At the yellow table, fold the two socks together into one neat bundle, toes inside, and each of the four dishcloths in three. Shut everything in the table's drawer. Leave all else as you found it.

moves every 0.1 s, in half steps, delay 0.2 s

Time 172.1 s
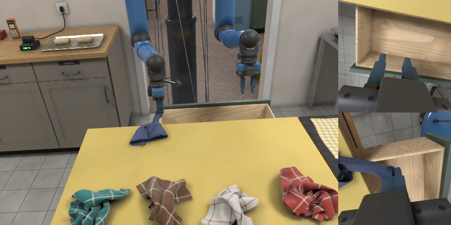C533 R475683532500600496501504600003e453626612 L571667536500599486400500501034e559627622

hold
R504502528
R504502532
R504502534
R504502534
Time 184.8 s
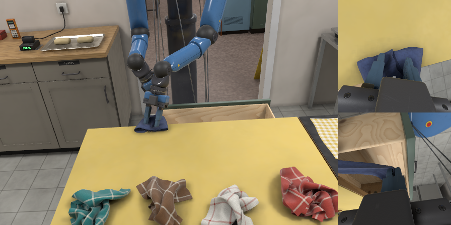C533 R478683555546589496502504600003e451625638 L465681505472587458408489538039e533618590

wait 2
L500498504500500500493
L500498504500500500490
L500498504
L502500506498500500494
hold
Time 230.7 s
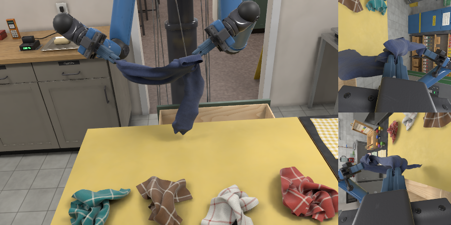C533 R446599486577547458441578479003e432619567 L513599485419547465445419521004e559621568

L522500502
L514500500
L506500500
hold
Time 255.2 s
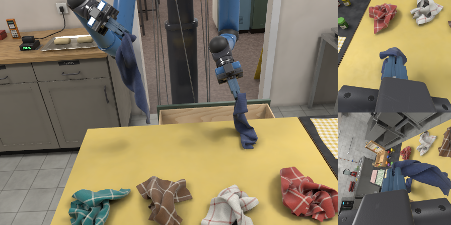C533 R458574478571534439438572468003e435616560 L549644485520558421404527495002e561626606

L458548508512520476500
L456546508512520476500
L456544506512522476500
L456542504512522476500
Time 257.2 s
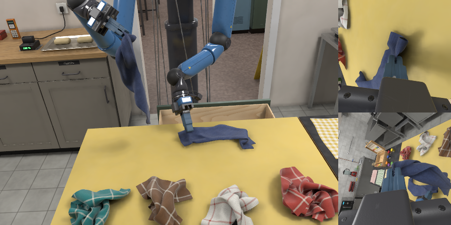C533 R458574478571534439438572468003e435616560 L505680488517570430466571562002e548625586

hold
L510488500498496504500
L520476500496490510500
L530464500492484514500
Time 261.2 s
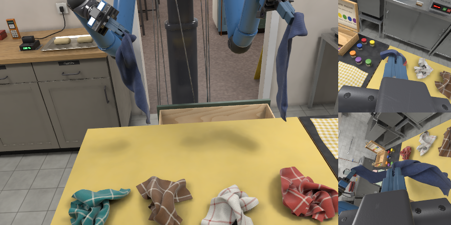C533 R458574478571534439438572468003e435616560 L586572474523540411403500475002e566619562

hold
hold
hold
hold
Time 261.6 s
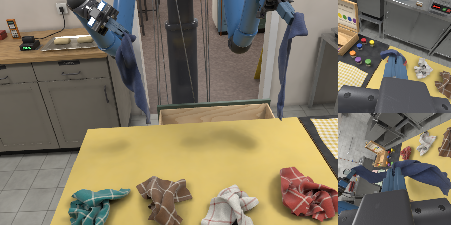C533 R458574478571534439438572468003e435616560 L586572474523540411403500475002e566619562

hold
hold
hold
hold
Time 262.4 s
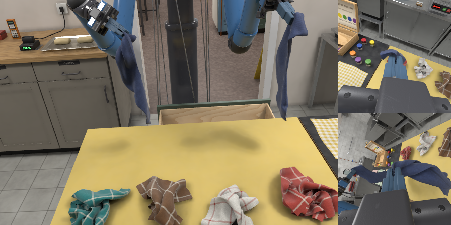C533 R458574478571534439438572468003e435616560 L586572474523540411403500475002e566619562

hold
hold
hold
hold
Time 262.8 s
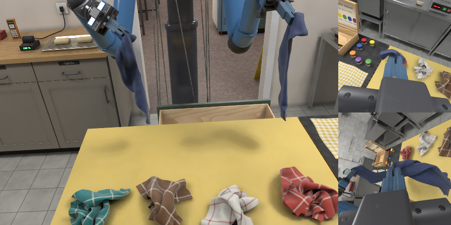C533 R458574478571534439438572468003e435616560 L586572474523540411403500475002e566619562

hold
hold
hold
hold
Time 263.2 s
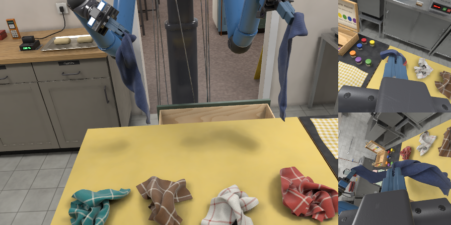C533 R458574478571534439438572468003e435616560 L586572474523540411403500475002e566619562

hold
hold
hold
hold
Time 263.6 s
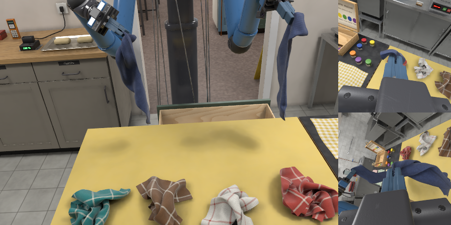C533 R458574478571534439438572468003e435616560 L586572474523540411403500475002e566619562

hold
hold
hold
hold
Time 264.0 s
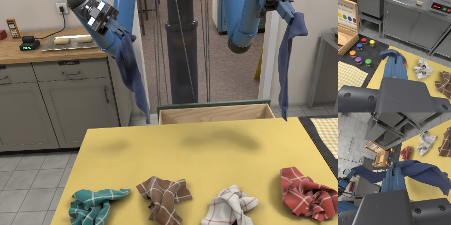C533 R458574478571534439438572468003e435616560 L586572474523540411403500475002e566619562

hold
hold
hold
hold
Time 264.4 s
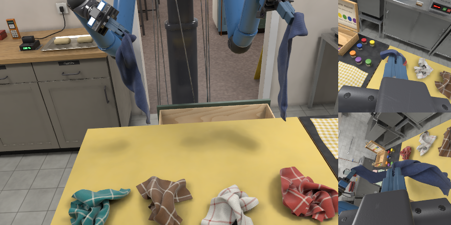C533 R458574478571534439438572468003e435616560 L586572474523540411403500475002e566619562

hold
hold
R512498498496506504500 L506502502502502500500
R528498496492512508500 L514508504
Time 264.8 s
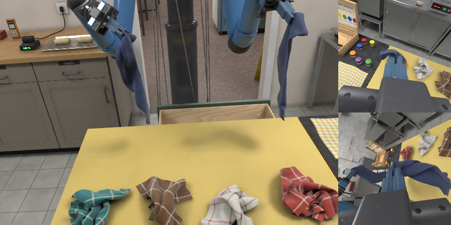C533 R458574478571534439438572468003e435616560 L586572474523540411403500475002e566619562

R544500494490518512500 L524512508502504502500
R552500494488522514500 L528516510502504502500
R556498494486524516500 L530518510504504502500
R554498494488524518500 L528518510504504500500
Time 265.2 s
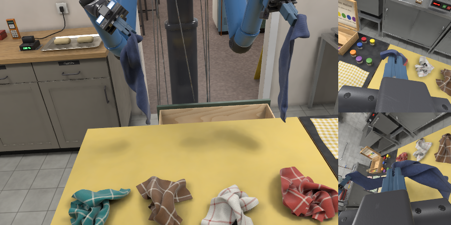C533 R465574476562535430430565471003e440618562 L589574475520542411402500478002e567619563

R552498494490524518500 L526516510504504500500
R550500492490524518500 L524516510504504502500
R550500492492522520500 L524518508504504502500
R552500492494522520500 L526518508502504500500
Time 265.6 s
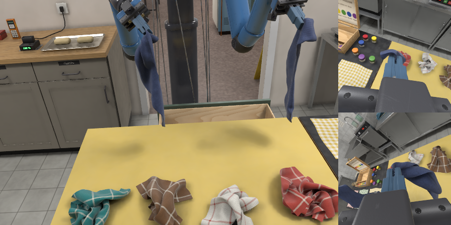C533 R477574475543536417417553480003e450620566 L595578477517545412402500481002e570620566

R552498492496522520500 L526516510502506500500
R552498492498522520500 L526516510504506502500
R550500492500522520500 L524518510504504502500
R550502490500522520500 L524518510504504500500
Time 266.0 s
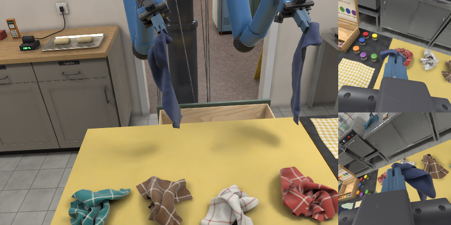C533 R489574473523537410408539493003e460620566 L601582479514547413401500485002e573621569

R548504490502524520500 L522518508504504500500
R548504492502524522500 L522518508504504500500
R550504492502524522500 L524518510504504500500
R550504492504524522500 L522516510504504502500
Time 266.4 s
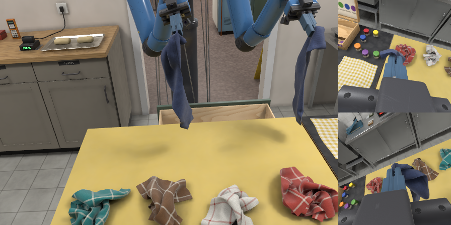C533 R501575470498540409403522512003e476615563 L607586481510550414401500488002e575621572

R548504492504522520500 L522516510504504502500
R546504492504522520500 L522518510502506500500
R536506494504518516500 L516514508502504500500
R524502496504512512500 L510508504502502500500
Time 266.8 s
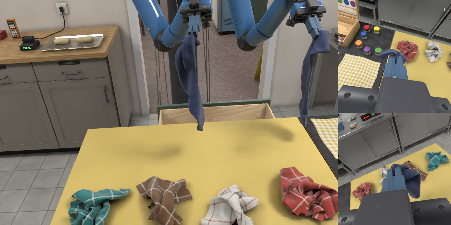C533 R512576468475541412405506530003e488609560 L612590483507552415400500492002e577621574

R510500498
hold
L498498502
hold
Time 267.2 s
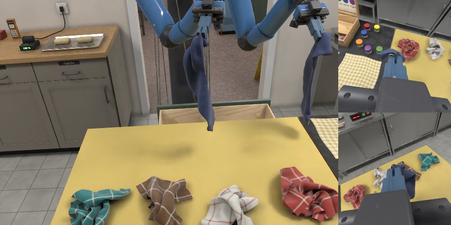C533 R516576467468541414406500535003e492606559 L614592483506553415400500493002e578621574

R500500500500502500500
hold
L502500500
hold
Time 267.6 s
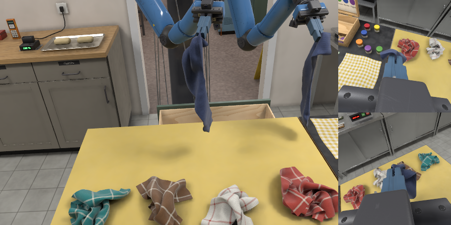C533 R516576467468541415406500535003e492606559 L613592484506553415400500493002e578621574

L500500500
hold
hold
hold
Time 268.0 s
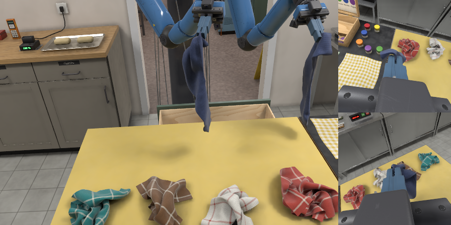C533 R516577467468541415406500535003e492606559 L614592483506553415400500493002e578621574

hold
hold
hold
hold
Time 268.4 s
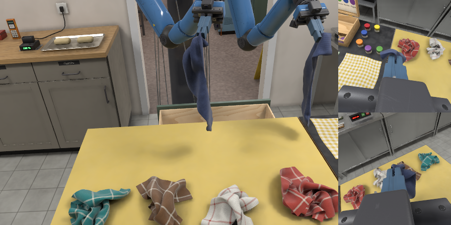C533 R516577467468541415406500535003e492606559 L614592483506553415400500493002e578621574

hold
hold
hold
hold
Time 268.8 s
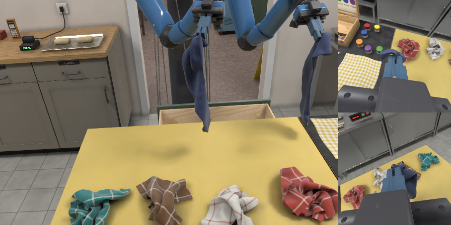C533 R516577467468541415406500535003e492606559 L614592483506553415400500493002e578621574

hold
hold
hold
hold
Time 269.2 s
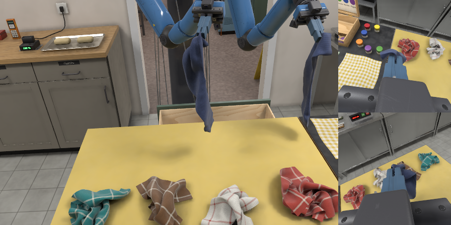C533 R516577467468541415406500535003e492606559 L614592483506553415400500493002e578621574

hold
hold
hold
hold
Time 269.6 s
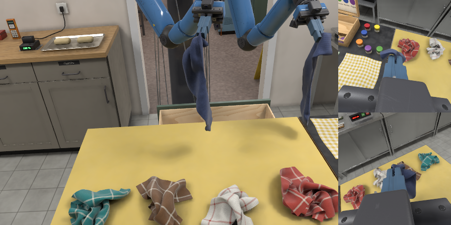C533 R516577467468541415406500535003e492606559 L614592483506553415400500493002e578621574

hold
hold
hold
hold
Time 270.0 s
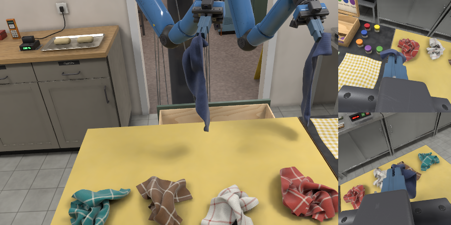C533 R516577467468541415406500535003e492606559 L614592483506553415400500493002e578621574

R502498504
R518498526
R536500548
R548502566500502500500
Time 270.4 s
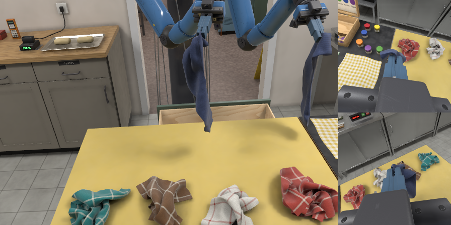C533 R517576469468541415406500535003e493606560 L614592483506553415400500493002e578621574

R550502570500504500500
R536504554500506500500
R518512530502506500500
R498534508504506500500
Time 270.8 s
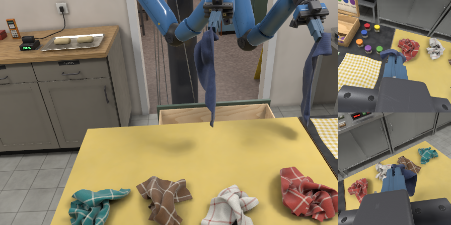C533 R527577482467541415407501537003e497607565 L614592484506553415400500493002e578621574

R482556492506508498500
R470574482508506496500
R466580478510504496500
R464576478510502494500
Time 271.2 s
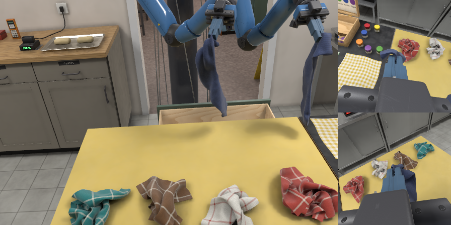C533 R524588482462545419409500542003e494609568 L614592483506553415400500493002e578621574

R464566478510498494500
R460562476510494492500
R458562472512492490500
R456560472512490490500
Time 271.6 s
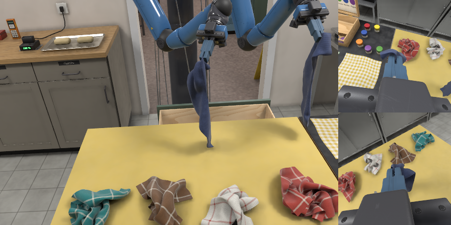C533 R516604477466553422409501541003e485614569 L614592483506553415400500493002e578621574

R454560474512490490500
R454558478512490490500
R454558482512488490500
R454560484512488490500
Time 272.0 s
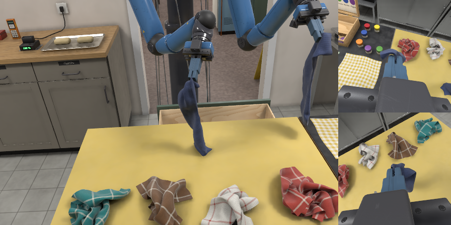C533 R506618471476562426406505535003e475618570 L614592483506553415400500493002e578621574

R452558486514488490500
R450558488516486492500
R448558488518484494500
R446558490518484494500
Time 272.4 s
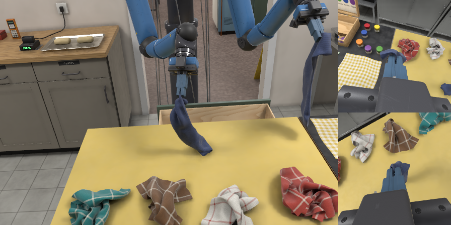C533 R495631468488571431404509526003e466621572 L614592483506553415400500493002e578621574

R446556490518482494500
R446558494518480494500
R446556494518480492500
R444554498516480492500
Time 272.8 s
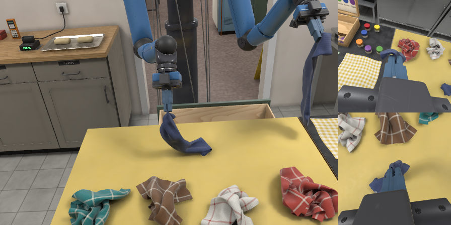C533 R483644466501581441402511514003e459622573 L614592483506553415400500493002e578621574

R442552500516480490500
R440552500516480490500
R440552500516478488500
R440552502514476488500
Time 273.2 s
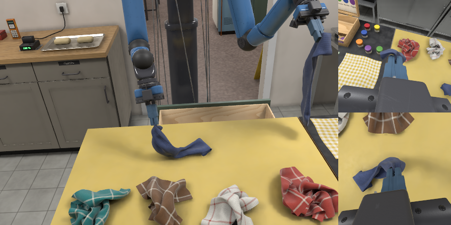C533 R472655466513586451401516502003e455622572 L614592483506553415400500493002e578621574

R438550504514476486500
R436546506516476486500
R434544506516478486500
R434538504516482486500
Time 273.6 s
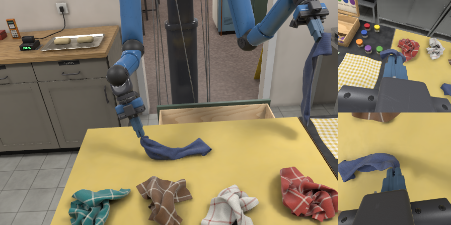C533 R458667466530589465405527487003e449621567 L614592483506553415400500493002e578621574

R432532504516484484500
R428528508516486484500
R428526510516488486500
R432520510514488488500
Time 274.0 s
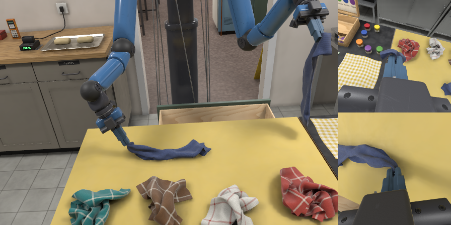C533 R442676468547587483413543477003e437613554 L614592483506553415400500493002e578621574

R438516510512490490500
R448512510512492492500
R462508510510494494500
R472504508506496496500
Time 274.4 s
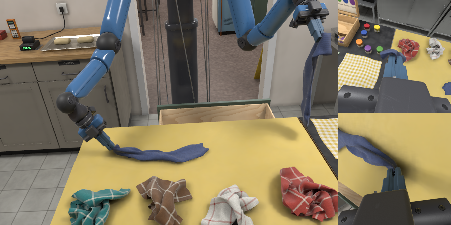C533 R428680470555583495419553475003e425600541 L614592483506553415400500493002e578621574

R482502508504496498500
R490498506e482456468
Re492480486
hold
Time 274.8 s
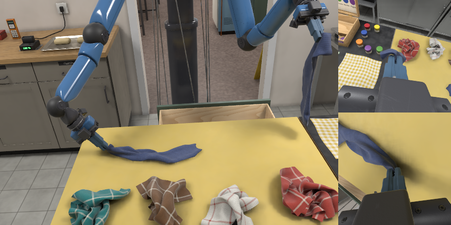C533 R424680471557582499421555475003e420591534 L614592483506553415400500493002e578621574

hold
hold
hold
L488508490500498500500
L474520482500494500500
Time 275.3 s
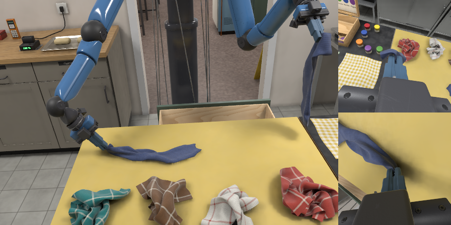C533 R423680472557582500421555475003e419588532 L614592483506553415400500493002e577621574

R500500500 L462532476500490500500
R500500500500500498500 L454540474500490500500
L454548478500490500500
L458550486500488500500
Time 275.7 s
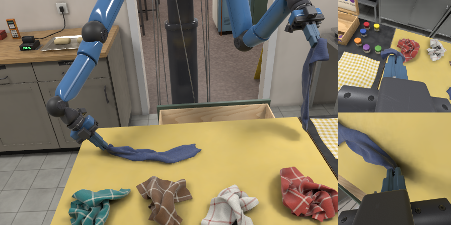C533 R424680471557582499420555475003e419588532 L607597479511553416401500487002e571623577

L462554496500488500500
L466558504498490500500
L468560508500492500500
L468560510
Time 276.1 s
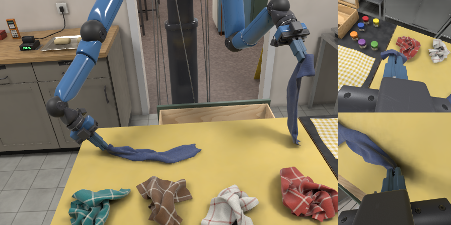C533 R423680471557582499421556475003e418588532 L599607476517553417402500480002e565625583

L468560512502502496500
L466560514504506492500
L464560514506508488500
L462558514508510486500
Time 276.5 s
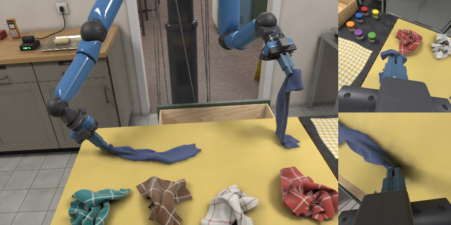C533 R424680471557582499421556475003e418588532 L591623479521554418403503478002e559626597

L462556514510512484500
L462556514510514482500
L462554512510514482500
L462552508510516482500
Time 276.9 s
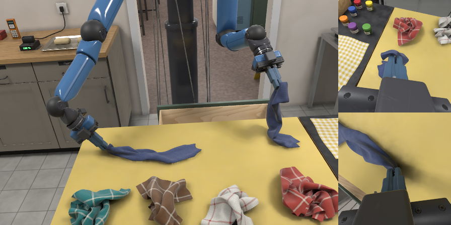C533 R424680472557582499421556475003e418588532 L583636482520556420402516486002e557626605

L460552506510516480500
L460550508510518478500
L458550508510518478500
L458550506510520478500
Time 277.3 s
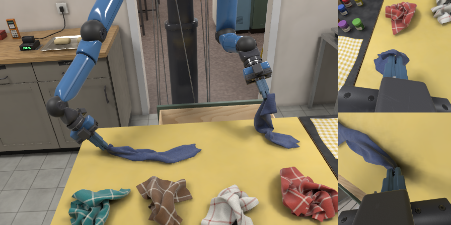C533 R424680471557582499421555475003e418588532 L575646484520559422404529497002e558626608

L458546504512520476500
L458544506512520476500
L456542504510522476500
L456540502510522478500
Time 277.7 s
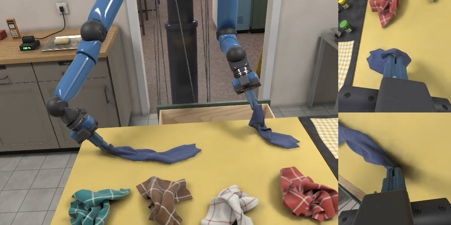C533 R424680472557582499421555475003e418588532 L566657485520562424412545514002e559625610

L458536502510522478500
L458534502510520478500
L456532500510520478500
L456530498510522478500
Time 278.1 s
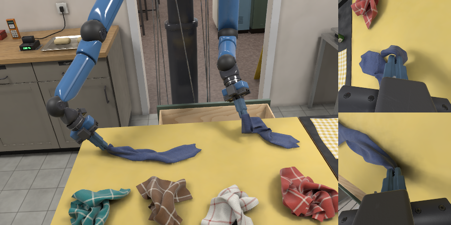C533 R424680471557582499421555475003e418588532 L556666486519564425425558531002e561626608

L456528498510522478500
L456528498510520480500
L456526496510520480500
L456524496510522478500
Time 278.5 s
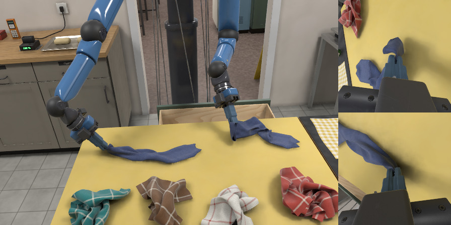C533 R424680471557582499421555475003e418588532 L547673486518566427442567546002e561626604

L454520494510522478500
L456518494510520480500
L466514494508516486500
L476510496506512490500
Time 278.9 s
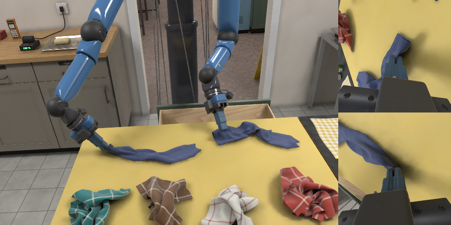C533 R424680471557582499421555475003e418588532 L535679484518568429465572560002e558626596

hold
hold
L500500502
hold
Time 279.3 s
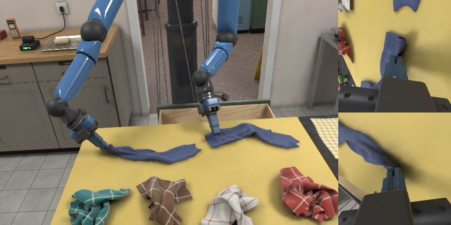C533 R423680471558582499421556475003e418588532 L531681484518570430474572565002e557626594

L500500500500500500510
L500498500500500500505
L500498500500500500509
hold
L500498500
